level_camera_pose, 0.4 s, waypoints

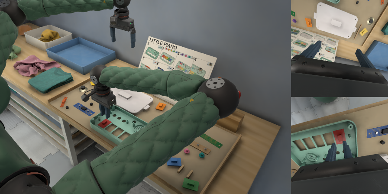R -177 727 853, 0 100 0, -78 0 62, 22. L -106 491 1124, 0 100 0, -83 0 56, 110. Camera 802, 1 59 81, 100 -1 0
R456682463500600500422500562022 L474623531500600500417500556110

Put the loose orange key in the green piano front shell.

R490677480500600500415500552025 L437639540500600500401500515110
